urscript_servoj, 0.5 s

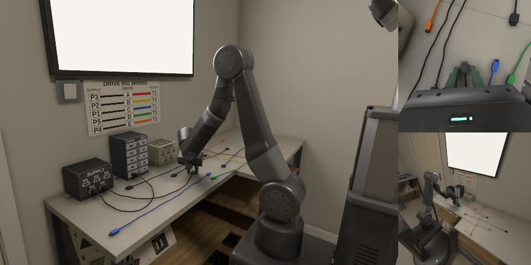R joints -1 33 111 -53 35 111, 510 -133 15, 21 -46 -87, -91 -41 0, 29. Torso joints 331. Base. Camera -85 652 459, 56 -79 -25, -81 -59 2
servoj([-0.0190, 0.5713, 1.9446, -0.9259, 0.6155, 1.9434])
rq_move(188)
set_torso([0.331])
set_base([0.000, 0.000, 0.0000])

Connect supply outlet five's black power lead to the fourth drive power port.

servoj([-0.0159, 0.5723, 1.9496, -0.9360, 0.6069, 1.9437])
rq_move(255)
set_base([0.000, 0.000, -0.0001])
